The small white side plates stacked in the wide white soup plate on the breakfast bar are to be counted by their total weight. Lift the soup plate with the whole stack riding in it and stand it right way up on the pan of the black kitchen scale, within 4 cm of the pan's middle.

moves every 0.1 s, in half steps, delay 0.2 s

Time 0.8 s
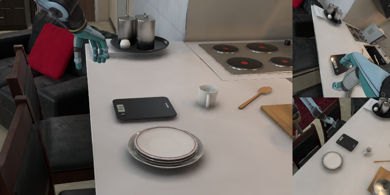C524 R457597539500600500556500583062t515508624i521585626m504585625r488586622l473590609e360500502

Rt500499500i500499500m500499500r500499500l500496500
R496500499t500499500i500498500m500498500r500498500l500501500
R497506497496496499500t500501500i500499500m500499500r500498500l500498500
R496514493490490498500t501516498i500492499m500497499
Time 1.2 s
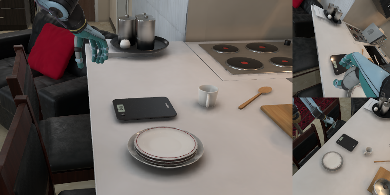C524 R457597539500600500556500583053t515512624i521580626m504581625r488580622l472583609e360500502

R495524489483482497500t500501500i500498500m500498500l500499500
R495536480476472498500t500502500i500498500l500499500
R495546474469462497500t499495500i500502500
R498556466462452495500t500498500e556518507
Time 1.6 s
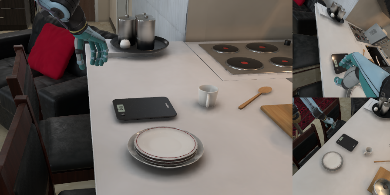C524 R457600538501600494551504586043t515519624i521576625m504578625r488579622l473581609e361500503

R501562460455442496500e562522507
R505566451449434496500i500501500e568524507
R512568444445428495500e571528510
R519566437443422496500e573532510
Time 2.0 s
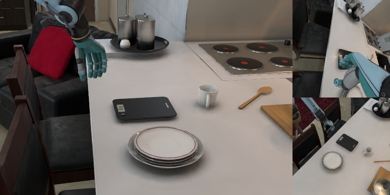C524 R458610531508596472523526594046t515516624i521577625m504578625r488579622l473580609e369503504

R527564435441416496500e576536513
R535560436439412498500e578538511
R545554437439410500500e579540513
R552548441441410502500e578542511
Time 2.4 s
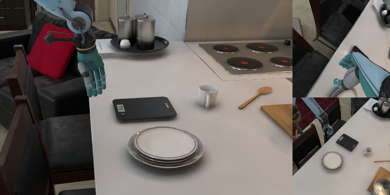C524 R463619520527583451484554583047t515516624i521578625m504578625r488579622l473580609e378507505

R560540447442412500500e575544511
R566534456445414501500e572544511
R568530464446418502500e568546510
R568524473450422503500e565544510
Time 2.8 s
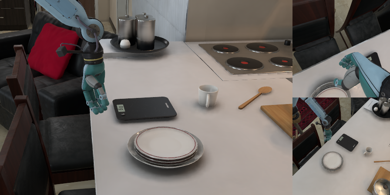C524 R471625512549569446455573552047t515516624i521578625m504578625r488579622l473580609e386511506

R564520480455430502500e559544507
R560516487460438502500e554540507
R552514494466446502500e547536505
R544510496472456502500e541532505
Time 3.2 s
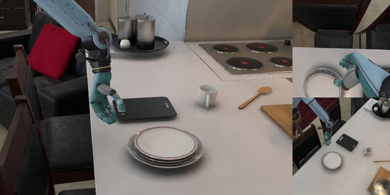C524 R484629508571555456440580504047t515516624i521578625m504578625r488579622l473580609e396518507

R534508501479466501500e532528505
R523504500484476501500e525522503
R511502500490486498500e520518503
hold
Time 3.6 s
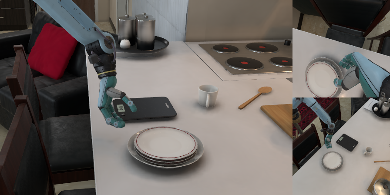C524 R491631508578551464440578481047t515516624i521578625m504578625r488579622l473580609e400521508

R499500499499498499500
R497500500
hold
hold
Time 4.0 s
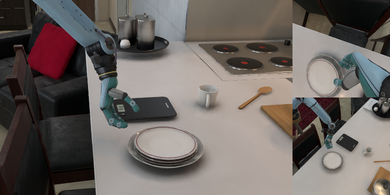C524 R492631508580550466441578477047t515516624i521578625m504578625r488579622l473580609e400521508

hold
hold
R496498499
R493498498
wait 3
Ri500503500m500499500l500499500
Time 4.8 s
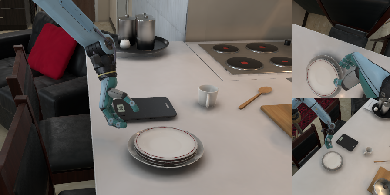C524 R492631508579550466441578478047t515516624i521578625m504578625r488579622l473580609e400521508

Rt502515500i500505500m500498500r500491500l499487500
Rt502520499m500498500l499488501
Rt502523497r500491500l499490501
Rt503523495r500495500l499491500
Rt503521494l501490499
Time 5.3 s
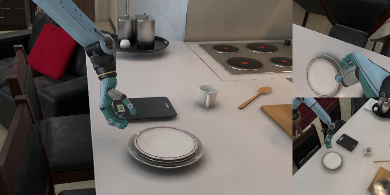C524 R492631508580550466441578478029t517535623i521582625m504576625r488570622l471568610e400521508

Rl502491499
hold
hold
hold
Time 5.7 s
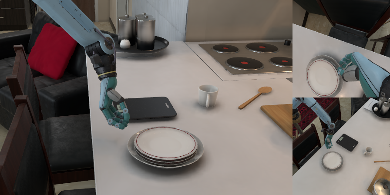C524 R492631508580550466441578478009t520555618i521583625m504576625r488567622l472557609e400521508

R503508497t500501500
R509518494
R516532490
R521542488
R521546488
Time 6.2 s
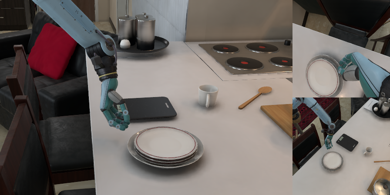C524 R493632507580550466441578478008t520556617i521583625m504576625r488567622l473557609e401522508

R521542488
R520538489
R520534489
R516530490
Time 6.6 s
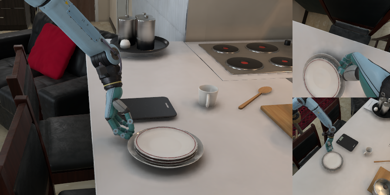C524 R497639506579550466441578478008t520556617i521583625m504576625r488567622l473557609e406526508

R514524492
hold
Rt499501499
Rt498502498
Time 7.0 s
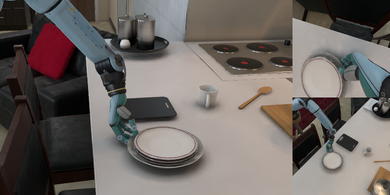C524 R500644504579550466441578478008t520555618i521583625m504574625r488567622l473557609e410530508

Rm499503501
R497504500t497503498m499504501
Rt498504498m499506501
Rt501513491i500495500m499497501
Ri501497501
Ri502497501
Ri502497501
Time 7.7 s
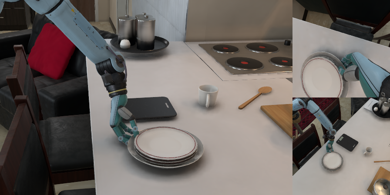C524 R500644504579550466441578478006t519556616i521582625m504574626r488567622l473557609e410531508

hold
hold
Ri501497501
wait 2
Ri500497500
hold
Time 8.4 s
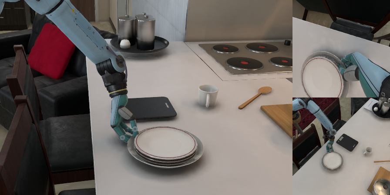C524 R500644504580550466441578478001t521558615i524578627m503571626r488567622l473557609e410531508

hold
R487504504500502500500
R479504510
R463504519500504500500
R450504529500504500500
R434504539500506500500
R421504545
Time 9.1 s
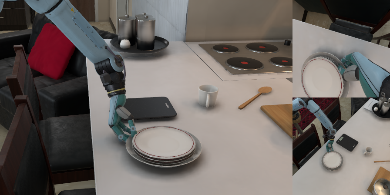C524 R497644506579550464441578478001t521558615i524578627m503571626r488567622l473557609e409529510

R409504549
R399502551
R393502551500500500500
R389502549500496500500
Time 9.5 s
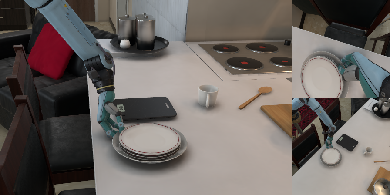C524 R487644511578550463441578479001t521558615i524578627m503571626r488567622l473557609e405527514

R386502546500494500500e460472525
R386502541500490500500
R389502532500488500500
R398502527500486500500
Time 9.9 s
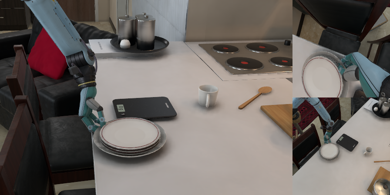C524 R469644520579550465441578478001t521558615i524578628m503571626r488567622l473557609e396520519

R409502518500486500500
R423502513501488501500
R442502509501490501500
R457502505
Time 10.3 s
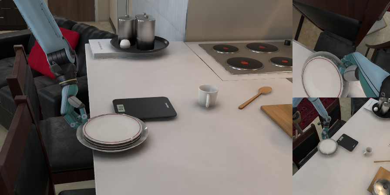C524 R457644523582549470443578474001t521558615i524578628m503571626r488567622l473557609e390516521

R472502502500496500500
hold
hold
hold
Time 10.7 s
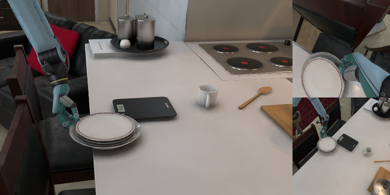C524 R451644524583550474444578472001t521558615i524578628m503571626r488567622l473557609e386514522

hold
Rt498497502i500507500m501503499r501504500l500503500
Rt496495503m501507502r501506501l499506501
R493502501t495495503i500507500m501507502r501506501
Ri500507499m501507501r500506501l500506501
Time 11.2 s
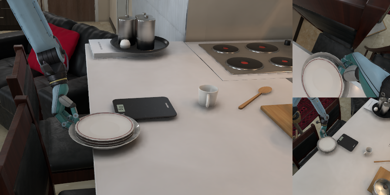C524 R451644524582550474444578472008t520555617i524583628m504574626r488570622l472560610e386514522

Rt497501499i500505500m500507501r500506501l500506501
Rt499503498m500507501r500507501l500506501
Rt500504498m500507501r500507501l500505500
Rt502505497i501503500m500507500r500507500l501504500
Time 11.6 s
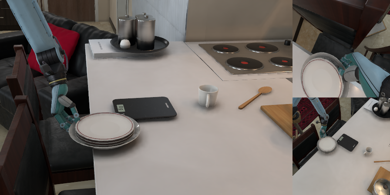C524 R451644524582550474444578472018t518554617i524590627m504583628r489578624l472567611e386514522

Rt503505497m500507500r500507500l501504500
Rt503505497i501503500m500507500r500507500l501504499
Rt502505497i500503500m500507500r500507500l501503499
Rt501506497i500504500m500506500r499507500l501504499
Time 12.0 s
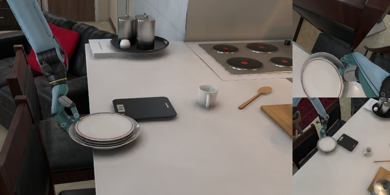C524 R451644524583550474444578472023t521555617i525593627m504592629r488587624l473573611e386514522

Ri500506499m500506499r499506499l500505500
Rt501505497i501507498m500505499r499505499l500505500
Rt500507495i501508498m500510497r500508498l499505499
R496500499497502494500t498506496m500510497
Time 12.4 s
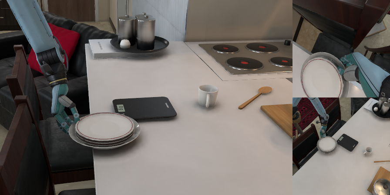C524 R451644524583550474444578472028t521556617i525598627m504599628r488595623l473577610e386514522

R494502500495504489500t497505496
R492502500492508480500t496504496
R491502503489510472500t497503497
R491502503488512464500t498504496
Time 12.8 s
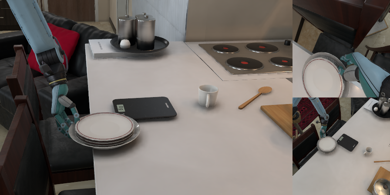C524 R451644524584547472446579471035t519556616i526603625m504610625r488601622l472581609e386514523

R493504504487514457500t501506495
R493504504485514456500t503508494
R493504504487514455500t504511493
R493504504487514457500t504513491
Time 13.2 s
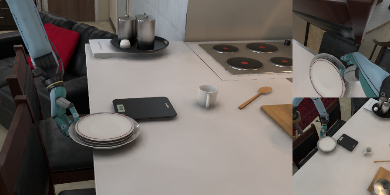C524 R451643524589529464459586469036t519556615i526603625m504610625r488602622l472581609e386517531

R493504501488512462500t504515489
R494504503489510469500t505515489e526548550
R494504500492508477500t504514490
R494504500t503510493
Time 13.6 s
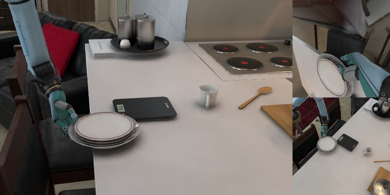C524 R451643524590505456477590464030t524562611i526603625m504610625r488602622l472581609e389525544

Rt502506495
Rt493495502
R494502500500500497500t489492504
Rt490491504
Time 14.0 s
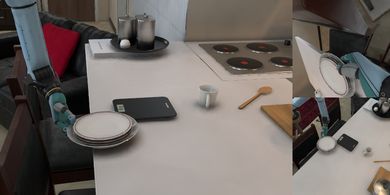C524 R451643524589499454482591462028t529563610i526603625m504610625r488602622l473582609e391527546

Rt496490504
Rt499490504
Rt500490504
Rt500489504
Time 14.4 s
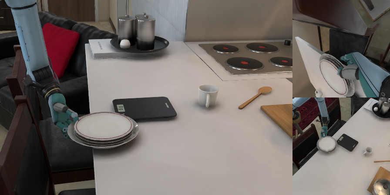C524 R450643524589498454482591462041t519551616i526603625m504610625r488602622l472582609e391528547

Rt504494501
R500500497t508506497
Rt508517492i500503499
Rt501512498i498506498
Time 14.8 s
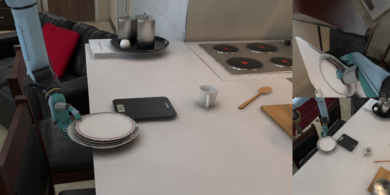C524 R450643524589498454482591462049t522543619i526603625m504610625r488602622l472581609e391528546

Rt495503503i497506498
Rt494496505
Rt493494505i498502499
Rt493494503
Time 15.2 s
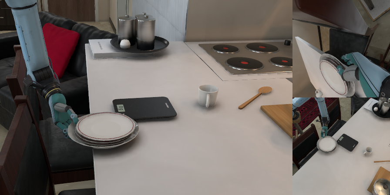C524 R450643524589498454482591462039t524555617i523609623m504610625r488602622l472581609e391528546

Rt497495501
Rt501490502
Rt504490501
Rt502499499
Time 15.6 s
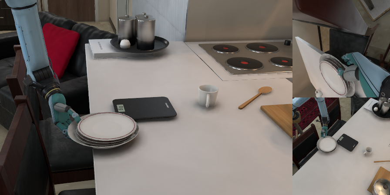C524 R450643524589498454482591462047t519548620i522610622m504610625r488602622l472581609e391528546

R497500500500502497500t497506498
R497500500497502494500t495508499
R496500501497504491500
R496502501496504487500t498502500
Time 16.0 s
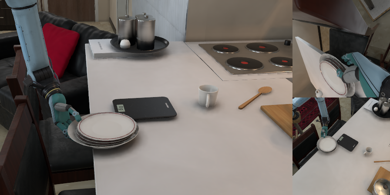C524 R450643524589498454483591462047t519548619i522610622m504610625r488602622l472581609e391528546

R494502503495504483500t500504499
R494504503492506480500t501507496
R494504503492506477500
R494504503492508477500t501504497
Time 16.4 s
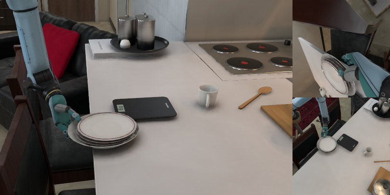C524 R450643524587490452488591460044t517550620i522610622m504610625r488602622l472581609e391530549

R496502501492508474500
R496504501490508476500t499497502
R494504503491508473500t498497503
R496504501492508474500t498497502
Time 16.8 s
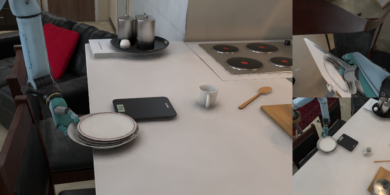C524 R450643524583477449498590457040t518555617i522610622m504610625r488602622l472581609e393536555

R496504501490508476500t499498501
R497504500492508477500
R499504501492506480500
R497504500495506483500
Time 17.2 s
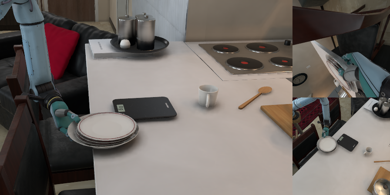C524 R449643524576463447509587451043t516552619i522610622m504610625r488602622l472581609e394545563

R499502501496504487500
hold
R497500500
hold
